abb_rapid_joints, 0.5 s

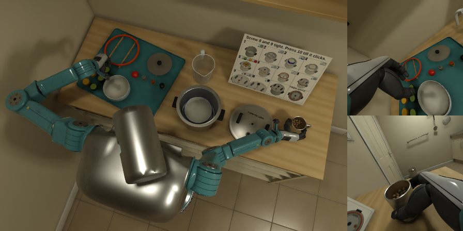R joints 25 -1 55 69 -52 -15 109, 482 -623 52, 84 -30 -45, -33 -94 0, 70, tips 15 4 125, 21 89 126, 4 87 125. L joints 35 80 -33 133 52 -76 61, 408 351 251, 0 0 -100, -98 -18 0, 33, tips 15 -22 124, 22 -71 125, 4 -71 125. Torso joints 419. Base. Camera -42 -202 1395, 27 14 -95, 32 -95 -5
T_ROB_R: MoveAbsJ [24.7,-0.6,55.2,68.9,-51.8,-15.3,108.9], vmax, fine, tool0;
T_ROB_R: g_MoveTo 69.6;
T_ROB_R: Set_thumb [15.3,3.6,124.7];
T_ROB_R: Set_index [20.6,89.5,125.9];
T_ROB_R: Set_middle [4.1,87.0,125.0];
T_ROB_L: MoveAbsJ [34.9,80.3,-33.0,132.9,51.7,-75.5,60.8], vmax, fine, tool0;
T_ROB_L: g_MoveTo 33.4;
T_ROB_L: Set_thumb [15.1,-22.5,124.2];
T_ROB_L: Set_index [21.5,-70.8,125.5];
T_ROB_L: Set_middle [3.8,-71.0,125.2];
Set_torso [418.5];
Set_base [0.0,0.0,0.0];

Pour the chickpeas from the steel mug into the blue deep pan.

T_ROB_R: g_MoveTo 68.0;
T_ROB_R: Set_thumb [15.2,0.9,124.7];
T_ROB_R: Set_index [20.6,81.8,125.2];
T_ROB_R: Set_middle [4.1,86.9,125.6];
T_ROB_L: g_MoveTo 33.5;
T_ROB_L: Set_thumb [15.7,-22.9,124.2];
T_ROB_L: Set_index [21.5,-71.0,125.5];
T_ROB_L: Set_middle [3.9,-71.0,125.8];
Set_base [0.1,0.0,0.0];
